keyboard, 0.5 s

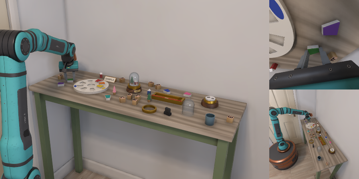R -394 639 1722, -5 93 37, -99 0 -15, 35. Camera 662, 0 38 92, 100 -1 0

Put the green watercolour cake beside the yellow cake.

> d15 r56 s16 e9 x6
